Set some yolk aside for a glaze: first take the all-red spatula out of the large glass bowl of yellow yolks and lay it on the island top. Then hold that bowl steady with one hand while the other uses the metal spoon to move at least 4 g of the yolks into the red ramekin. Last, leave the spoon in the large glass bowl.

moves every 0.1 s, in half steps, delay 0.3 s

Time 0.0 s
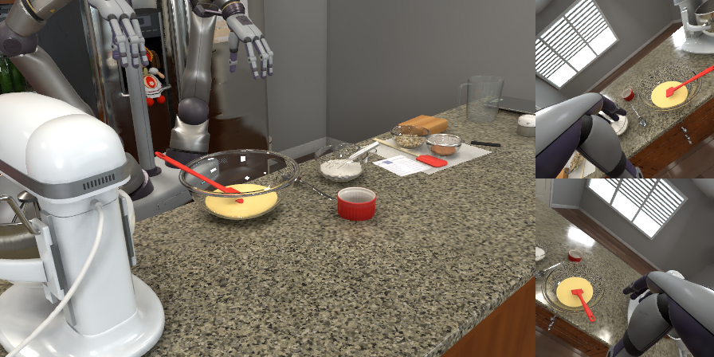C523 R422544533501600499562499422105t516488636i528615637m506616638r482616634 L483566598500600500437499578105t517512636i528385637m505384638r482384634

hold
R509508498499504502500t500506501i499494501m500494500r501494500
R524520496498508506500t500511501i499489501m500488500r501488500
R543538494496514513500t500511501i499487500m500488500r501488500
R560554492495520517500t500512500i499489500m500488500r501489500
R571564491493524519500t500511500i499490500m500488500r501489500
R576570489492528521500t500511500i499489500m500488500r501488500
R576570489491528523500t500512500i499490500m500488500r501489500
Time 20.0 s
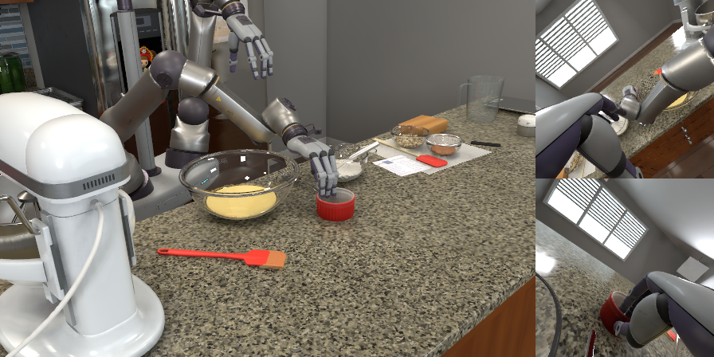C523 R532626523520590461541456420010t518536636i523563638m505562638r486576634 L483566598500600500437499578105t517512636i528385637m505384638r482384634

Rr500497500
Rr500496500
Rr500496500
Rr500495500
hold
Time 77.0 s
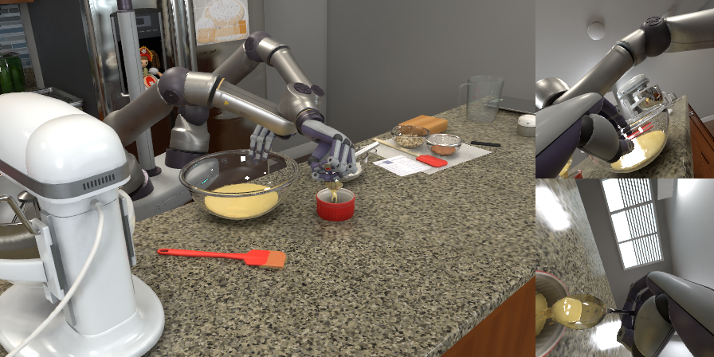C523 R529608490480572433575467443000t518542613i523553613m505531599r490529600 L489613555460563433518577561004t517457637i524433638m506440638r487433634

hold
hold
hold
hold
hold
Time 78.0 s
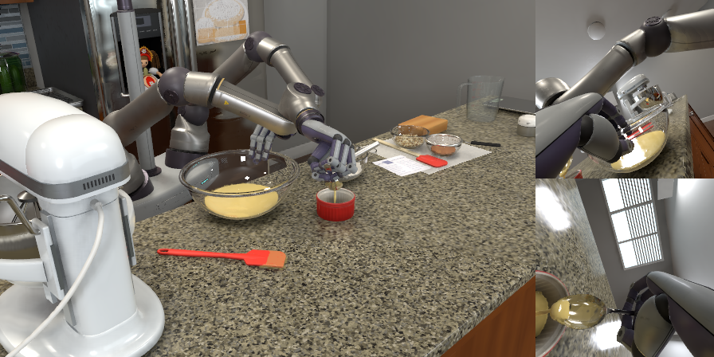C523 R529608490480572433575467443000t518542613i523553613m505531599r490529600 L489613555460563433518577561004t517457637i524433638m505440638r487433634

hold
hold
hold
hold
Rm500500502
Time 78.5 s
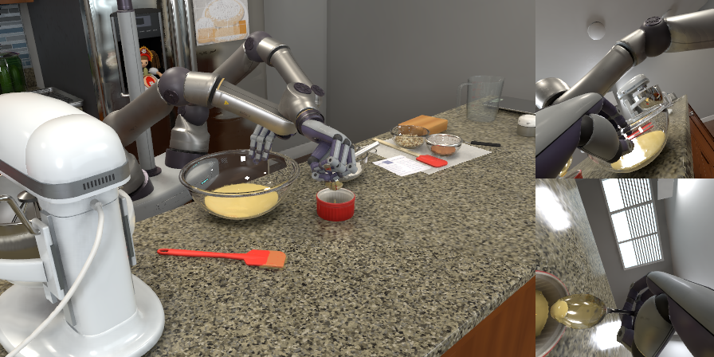C523 R529608490480572433575467443000t518542613i523553613m506531599r490529600 L489613555460563433518577561004t517457637i524433638m506440638r487433634

hold
hold
hold
hold
hold
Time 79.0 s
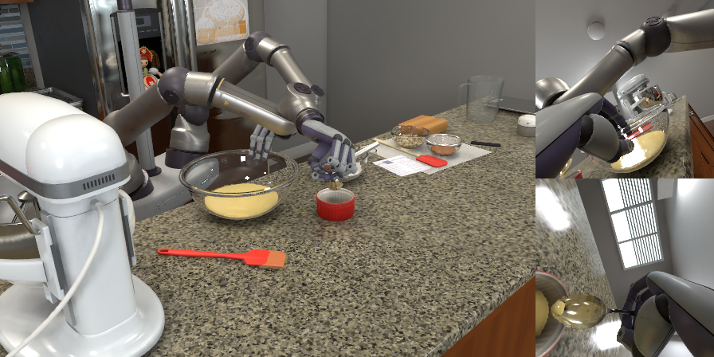C523 R529608490480572433575467443000t518542613i523553613m506531599r490529600 L489613555460563433518577561004t517457637i524433638m506440638r487433634

hold
hold
hold
hold
R499506498507500498500
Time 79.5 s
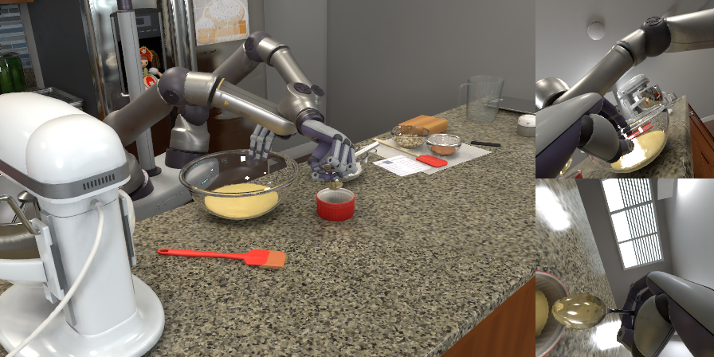C523 R529608490480572433575467443000t518542613i523553613m506531599r490529600 L489613555460563433518577561004t517457637i524433638m505440638r487433634

R498512493516502496500
R497518489524506495500
R496526491531506494500
R496530491535506493500
R496530491538508492500
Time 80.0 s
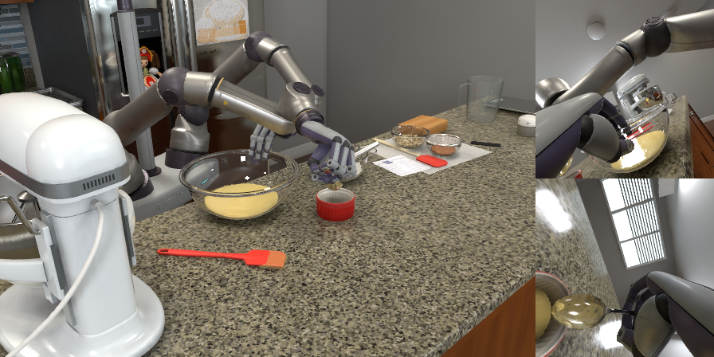C523 R529609489481576437574469440000t518542613i523553613m506531599r490529600 L489613555460563433518577561004t517457637i524433638m505440638r487433634

R495528496538506492500
R489522501536504492500
R484520504536504490500
R481516507537504488500
R476502512532502490500
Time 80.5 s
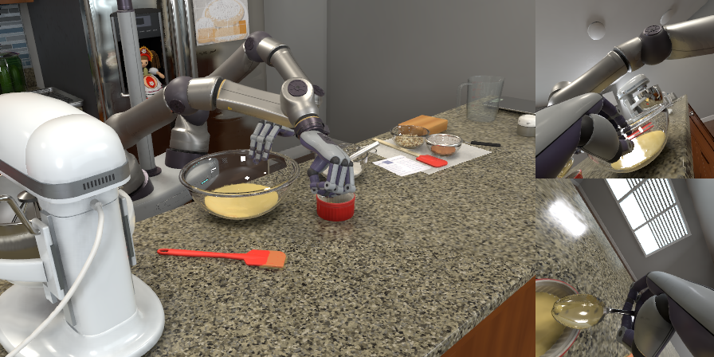C523 R528617488483592466568486428000t518542613i523553613m506531599r490529600 L489613555460563433518577561004t517457637i524433638m505440638r487433634

R470484516525500493500
R460458524518496495500
R448438529509492496500
R433444529502490499500
R419462527499490502500
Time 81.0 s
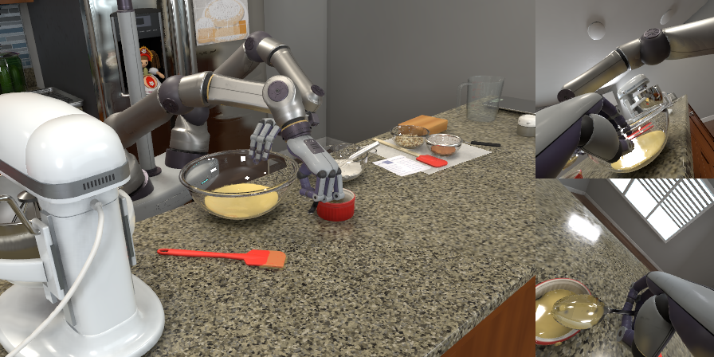C523 R522619492492600495566502425000t518542613i523553613m506531599r490529600 L489613555460563433518577561004t517457637i524433638m506440638r487433634

R408474523493492502500
R404480524487492502500
R402482524479494507500
R404482524471494508500
R405482527467494507500
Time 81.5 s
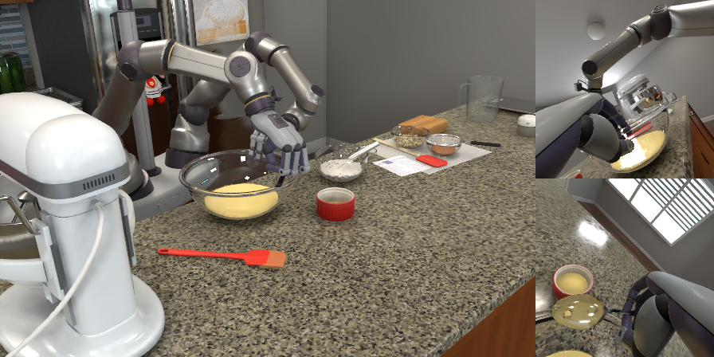C523 R503607499493600495572502431000t518542613i523553613m505531599r490529600 L489613555460563433518577561004t517457637i524433638m505440638r487433634

R413492527469494508500
R448524522477496506500
R483556516484500504500
R503570511489500503500
R505568512491500502500
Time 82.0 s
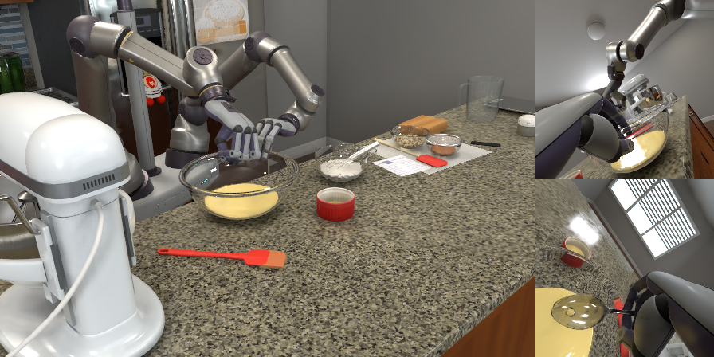C523 R478602505489594469576488436000t518542613i523553613m505531599r490529600 L489613555460563433518577561004t517457637i524433638m506440638r487433634

R503560511496500501500
R503550511498500501500
R502544509500500500500
R502542509
R502534507502500499500m500499501
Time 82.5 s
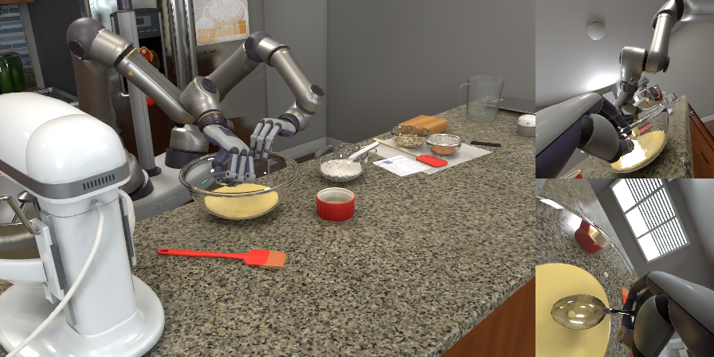C523 R476618508487590459577483438000t518542613i523553613m506531599r490529600 L489613555460563433518577561004t517457637i524433638m505440638r487433634

R501526504504500499500
R500514500
R500504500
Rm500500502
hold
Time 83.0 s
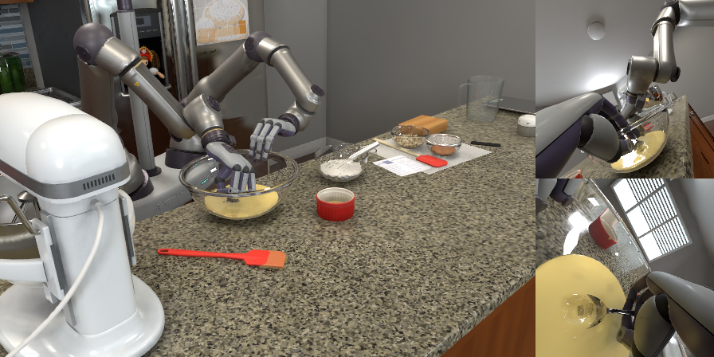C523 R476629511487591460577484438000t518542613i523553613m506531599r490529600 L489613555460563433518577561004t517457637i524433638m505440638r487433634

hold
Rm500501503
Rt500500499i501506501m500503500r500501488 Lt500494498i500504499
Rt499495500i501512501m500504500 Lt500498499i500501499m500501499r500501500
Rt499492498i501514501 Lt500501500i500499500m500499500r500499500
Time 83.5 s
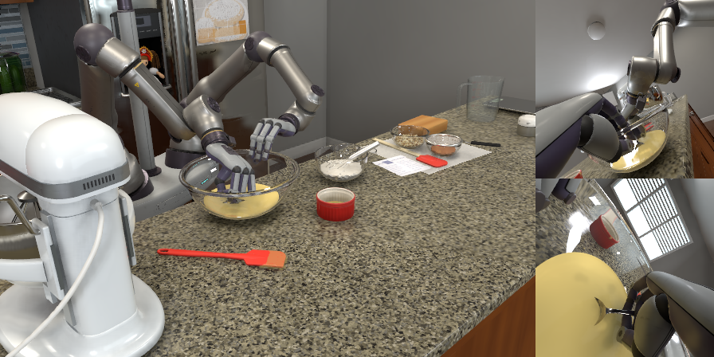C523 R476629511487591461577484438000t518542613i523553613m505531599r490529600 L489613555460563433518577561004t517457637i524433638m505440638r487433634

Rt499488501i501515501m500504500r500501497 Lt500501500i500499500m500498500r500498500
Rt500491500 Lt500502500i500498500m500498500r500498500
L500500500t500503500i500498500m500498500r500497500
Lt500508500i500495500m500493500r500495500
Rt500499500 Lt500512500i501490500m500487500r499490500
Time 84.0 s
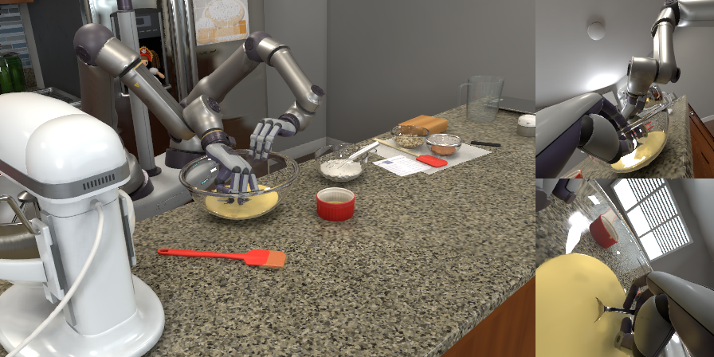C523 R476629511487591461577484438001t517535612i525568614m505535599r489530589 L489614555460563433518577561006t517458637i524431638m506439638r487432634

Lt500512500m500487500r499491500
Rm500499500 Li500496500r500495500
Li500501500r500501500
Lt500502500i500503500
hold
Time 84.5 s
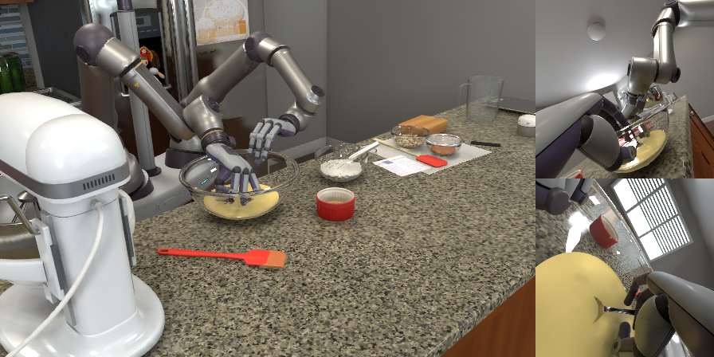C523 R476629511487591461577484438010t517529613i525574615m505537598r489530588 L489614555460562433518577561028t517469637i525421638m506427638r486422634

hold
hold
hold
hold
hold
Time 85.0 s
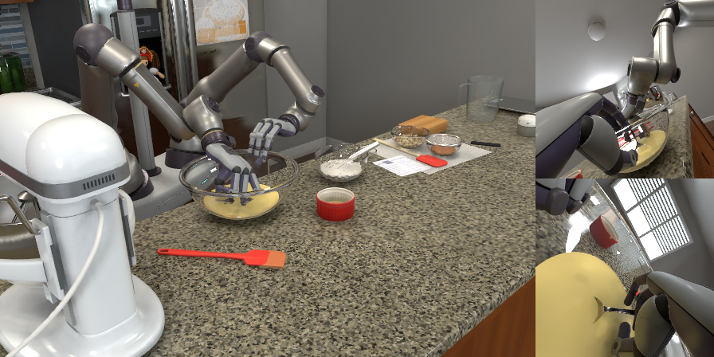C523 R476629511487591461577484438009t517529613i525574615m506536598r489530588 L489614555460562433518577561033t516473637i525423638m505423638r486423634

hold
hold
R500498500
R501484502
R502464507 L502498501
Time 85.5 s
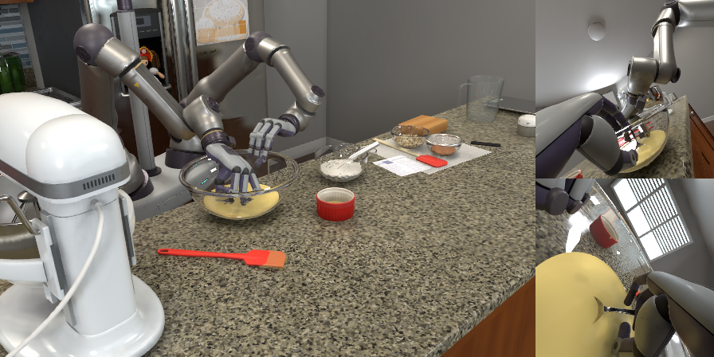C523 R476629511487591461577484438009t517529613i525574615m505536598r489530588 L489614555460562433518577561033t516473637i525423638m505423638r486423634

R500448506 L502484507
R499436504 L504470516
R499420498 L504460522
R495406494 L502454528
R485402496501500502500 L497448539
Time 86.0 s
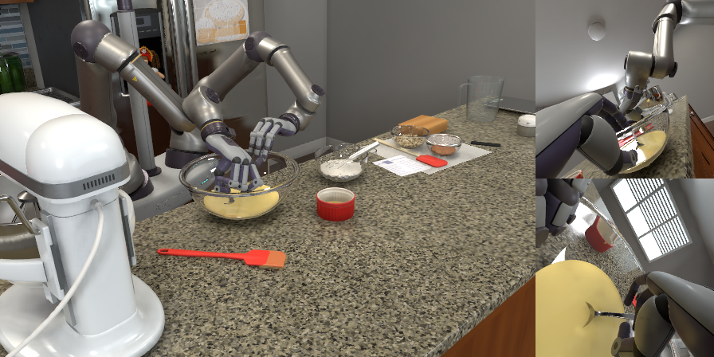C523 R476622511487591461577484438009t517529613i525574615m505536598r489531588 L490612555460562433518577561033t516473637i525423638m505423638r486423634

R471404498 L491444552
R461408499 L486440563
R456416500 L483442566
R462436502 L484454554
R473454500 L487466538
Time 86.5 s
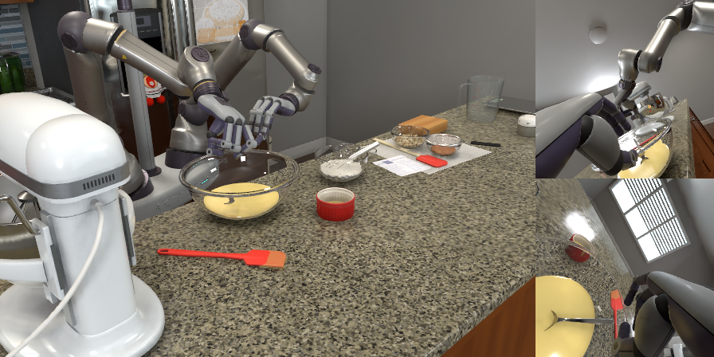C523 R473597510487591461577485438009t517529613i525574615m506536598r489531588 L489599565460562433518577561033t516473637i525423638m505423638r486423634

R488478499 L495484517
R496492501500500500500 L498494506
R500500500
L500500500
hold
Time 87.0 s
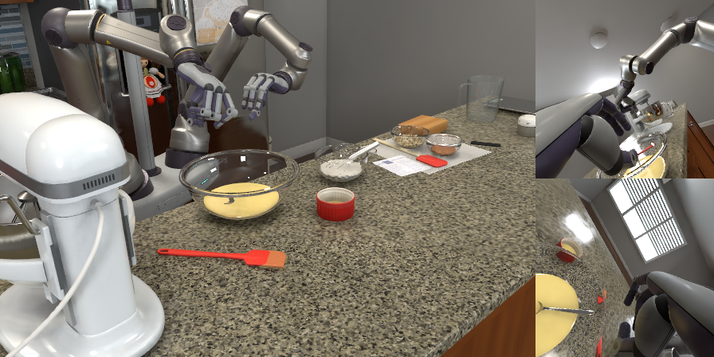C523 R465582511487591461577484438009t517529613i525574615m505536598r489531588 L486588577460562433518577561033t516473637i525423638m505423638r486423634

hold
hold
hold
hold
hold
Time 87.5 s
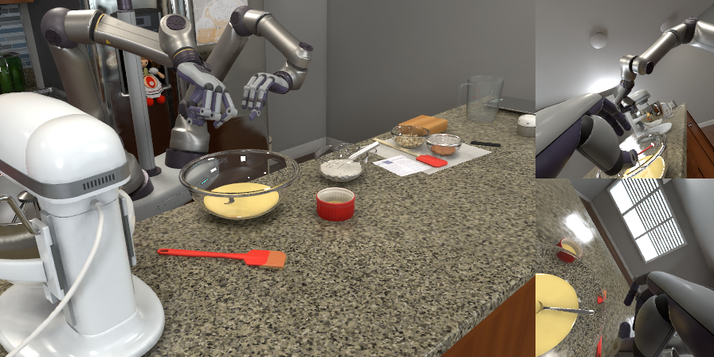C523 R465582511487591461577484438009t517529613i525574615m506536598r489531588 L486588577460562433518577561033t516473637i525423638m505423638r486423634

hold
hold
hold
hold
hold
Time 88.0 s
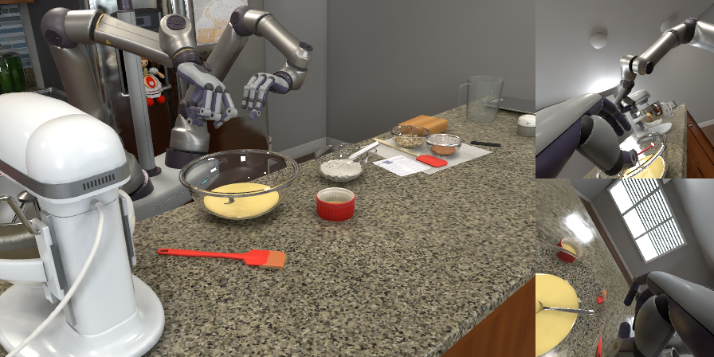C523 R465582511487591461577484438009t517529613i525574615m505536598r489531588 L486588577460562433518577561033t516473637i525423638m506423638r486423634

hold
hold
hold
hold
hold
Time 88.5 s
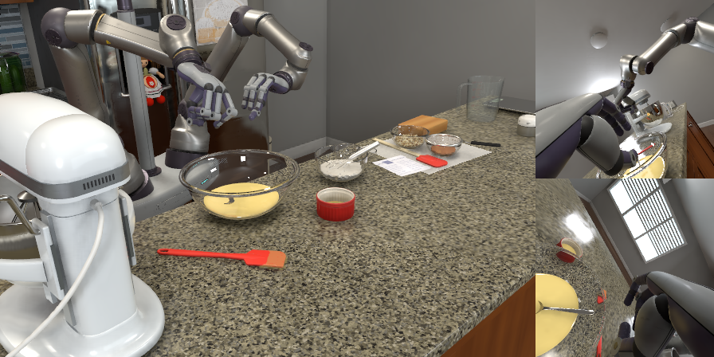C523 R465582511487591461577484438009t517529613i525574615m505536598r489531588 L486588577460562433518577561033t516473637i525423638m505423638r486423634

done
